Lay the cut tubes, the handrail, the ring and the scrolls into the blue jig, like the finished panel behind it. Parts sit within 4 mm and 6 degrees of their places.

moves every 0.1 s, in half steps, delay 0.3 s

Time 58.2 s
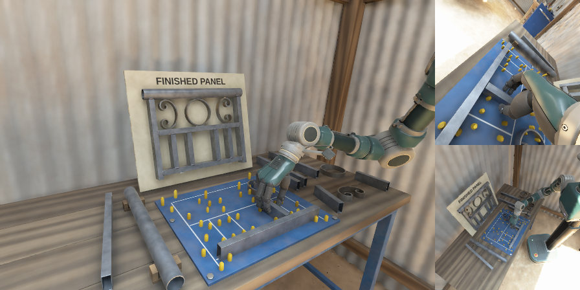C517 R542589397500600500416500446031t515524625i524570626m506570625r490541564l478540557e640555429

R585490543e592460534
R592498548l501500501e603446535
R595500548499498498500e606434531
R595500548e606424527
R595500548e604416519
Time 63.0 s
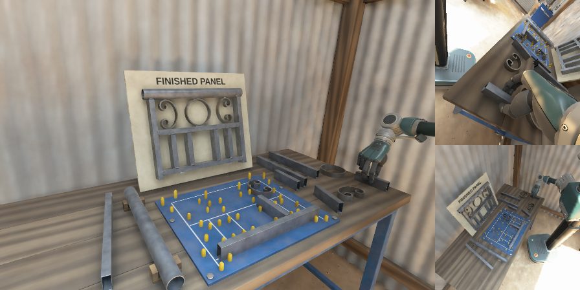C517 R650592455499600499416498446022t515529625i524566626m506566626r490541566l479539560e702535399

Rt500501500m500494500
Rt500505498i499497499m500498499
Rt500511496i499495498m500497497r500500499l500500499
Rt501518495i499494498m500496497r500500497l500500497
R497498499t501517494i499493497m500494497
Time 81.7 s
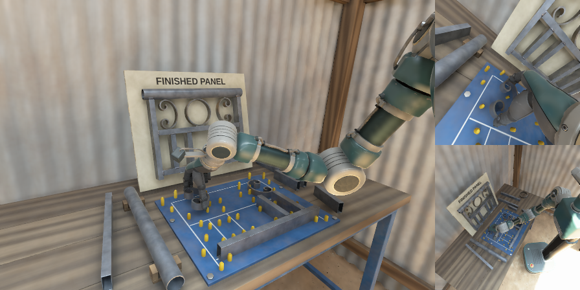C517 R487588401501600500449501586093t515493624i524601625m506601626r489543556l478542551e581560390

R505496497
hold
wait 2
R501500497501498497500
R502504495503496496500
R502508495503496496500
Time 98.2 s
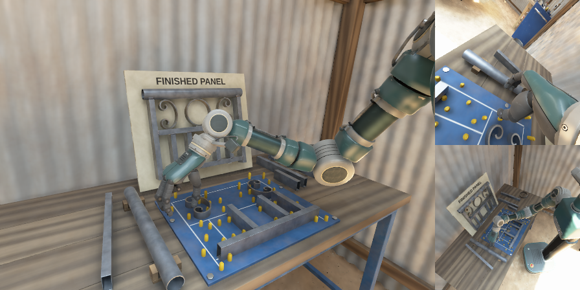C517 R475581377501600498415500447051t515513625i523580625m506580626r490540566l478539560e570553395

R469498494
R488500495
hold
hold
hold
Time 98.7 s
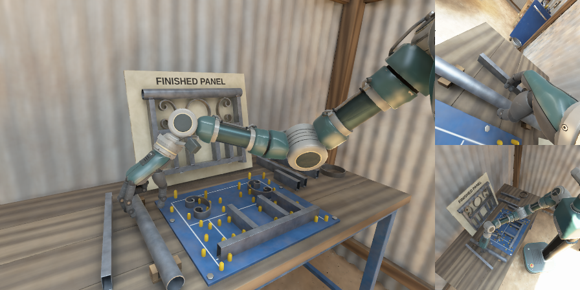C517 R459581375501600499414500448052t515513625i523580625m506580626r490540566l478539560e558546396

hold
R503512496500498500500
R503526496
R503544496500498500500
R501552497
R501542497
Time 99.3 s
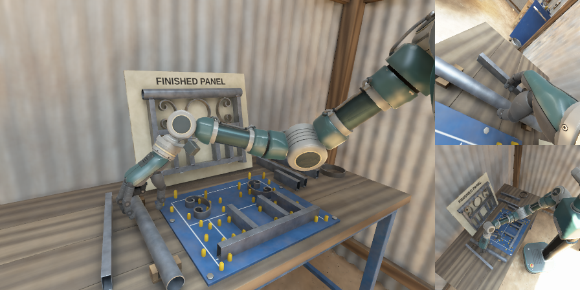C517 R459584375501600499415500447052t515513625i523580625m506580626r490540566l478539560e559546395

R503524496
R503508496
hold
hold
Rt500506500i500495500m500494500
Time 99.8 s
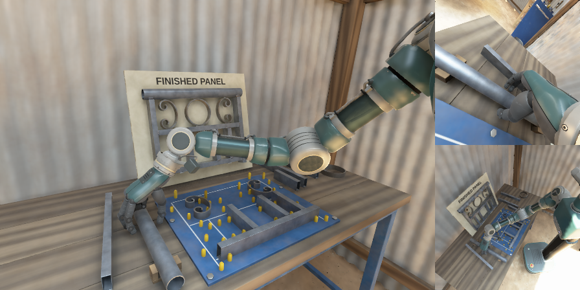C517 R459593375501600499415500447052t515513625i523580625m506580626r490540566l478539560e559547393

hold
Ri500495500m500494500
Rt500505500i500495500m500494500
Rt500505500i500495500m500494500
Ri500495500m500494500
Rt500505500i500495500m500499499
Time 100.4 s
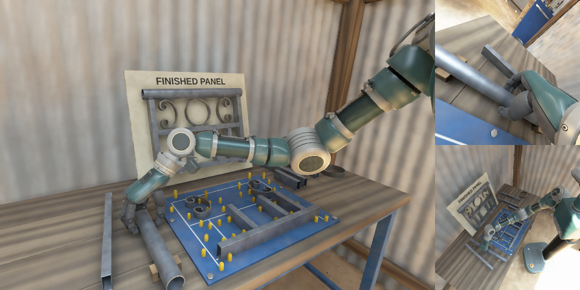C517 R459593375501600499415500447039t515519625i523574625m506572626r490540566l478539560e559548393

R502500499t500501500i500495500
Rt501511498i500496499m500493498r500501499l501500499
Rt502521494i499491497m499487496r500500497l501500497
Rt503530490i498486496m499484494
Rr500500497
R501492497i498485496m499483494r500500497l501501497
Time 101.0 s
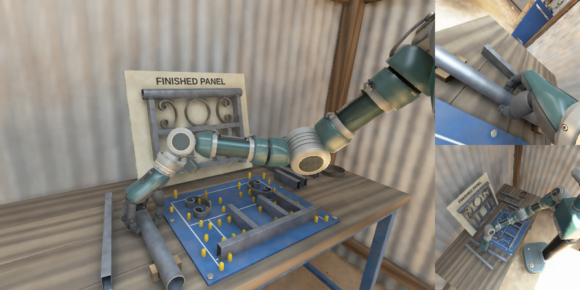C517 R459593375500600499415500447032t515523625i524570626m507570626r490540566l479539559e559548393

R501478497
R503454496r500500497
R508430493501504502500i499486496r500500497l500500498e499486523
R521426488501510502500
R540446485500516500500t502529490m500484494r500501497l500500498
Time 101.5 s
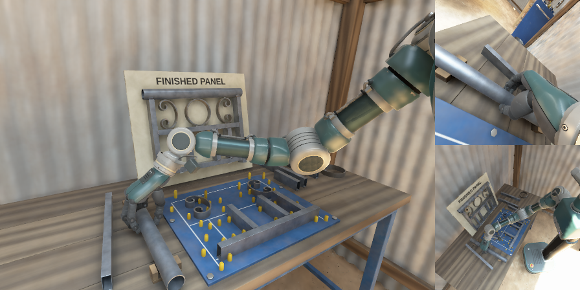C517 R459591375501600499415500447030t515524625i523569625m506569626r490540561l479540555e559547394

R554472486500524500500
R562488493500534500500
R566494500500538500500r500501499l500501499
R564496508498538501500
R559496516499538498500
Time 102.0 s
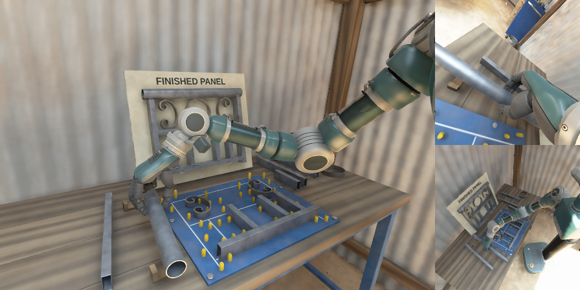C517 R468578372500600500408500460030t516524625i524569625m506569626r490541557l479540552e569551398

R554496520499538498500t501529490r499501499l500501499
R553496526500538500500
R550498532500540500500
R545498537502540499500
R543496540502538499500
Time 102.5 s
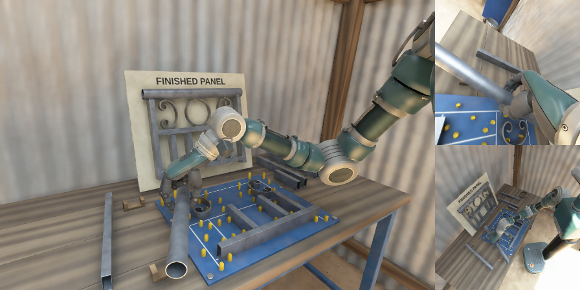C517 R482578376500600499400500491030t515524625i524569625m506569626r490541557l478541551e582557397

R541496546502538499500
R538496552500538500500
R533496557500538500500
R530496559501538497500
R528496564501538497500
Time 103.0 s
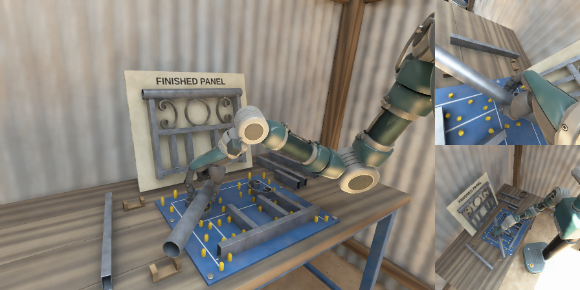C517 R496578388500600499405500530030t515524624i524569625m506569626r490542556l478542551e596561395

R525496571502538499500
R522496577503538501500
R517496582502540499500
R511496587502538499500e491494516
R505496593502536499500e485490522
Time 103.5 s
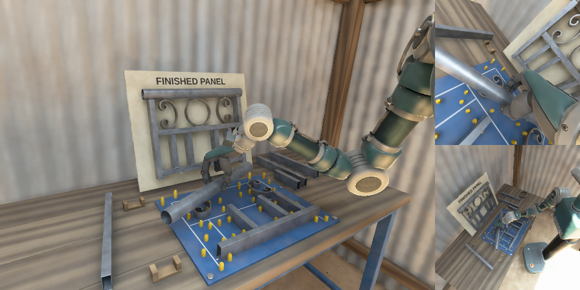C517 R502578404501600499419501559030t515524624i524569625m506569626r490542556l478542551e599561394

R501500586502530499500e483490519
R499508569502522499500e484492513
R496514543503514501500e490496508
R499516519
R499510503
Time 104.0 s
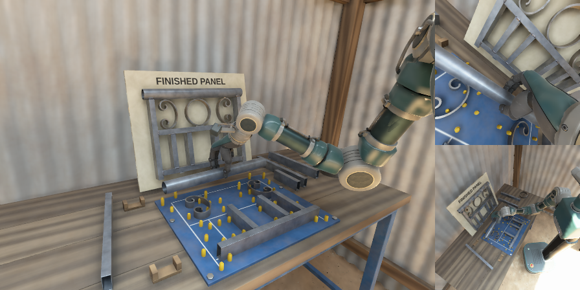C517 R505579429502600499444501583030t515524624i524569625m506569626r490542556l478542551e596559398

R501502497500500500500
hold
hold
hold
R502500495
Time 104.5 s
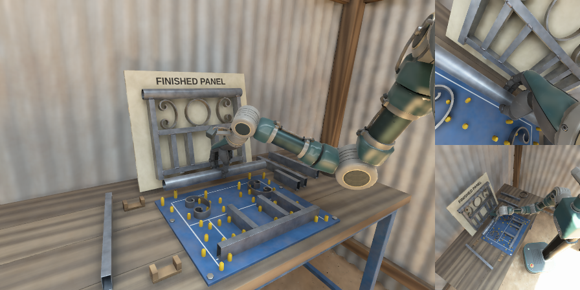C517 R505583434501600500448501586030t514524624i524569625m506569626r490542556l478542551e596559398

R502504492
R502506492
R502506492500498500500
R502506492
R502506492t503529491r500501500
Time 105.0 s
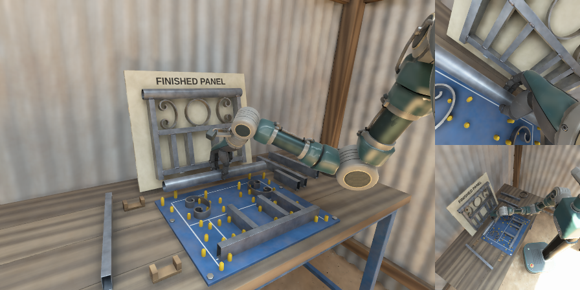C517 R505584433501600500448501586030t514524624i524569625m506569626r490542556l478542551e596560398

R502506495
R501506497
R498504496
R497502495
R496502493
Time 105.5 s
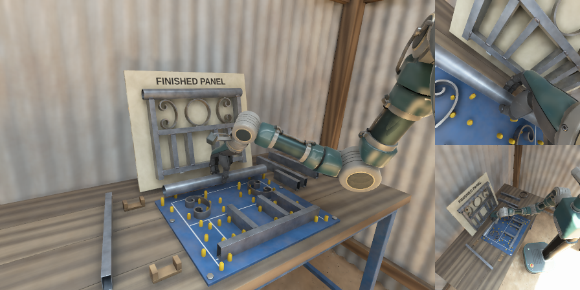C517 R505587432501600500447501585030t515524625i524569625m506569626r490543556l478542551e597560397

R500504496
R502506495
R502508495
R501508497
R501508497
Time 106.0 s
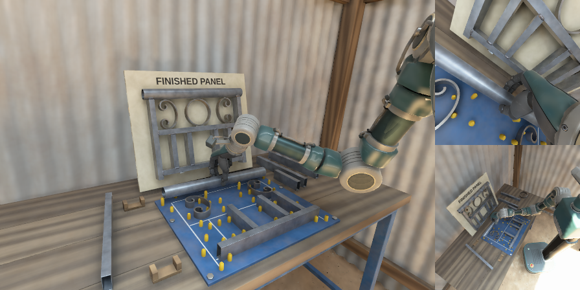C517 R505589432501600500448501585030t515524625i524569625m506569626r490543556l478542551e597561396

R501508497
R500508496
R501508497
R501506497
hold
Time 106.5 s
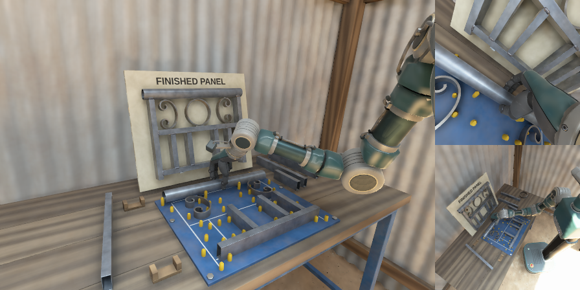C517 R505593431501600500448501585030t515524625i524569625m506569626r490543556l478542551e598561395

hold
R501496497
hold
hold
hold
R501496497
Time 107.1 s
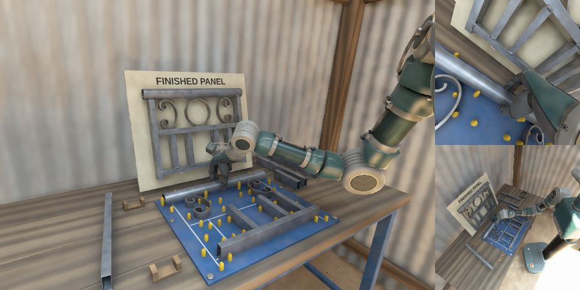C517 R505593431501600500448501585030t515524625i524569625m506569626r490543556l478542551e598561395

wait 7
R501498497t503524493i498489497m500487495
Rt501509498i499496499m500495498
Rt500499500i500501500m500501500
Rt500499500
Rt500498500i500502500m500502500
Rt500498500i500502500m500502500
Rt500495500i500505500m500505500r500500501l500500501
Rt500493500i500508500m500507500r500499502l500499504
Rt500495500i500505500m500506499r500498506l500499503
Rm500503499r500499504l501498505
Rl501499502
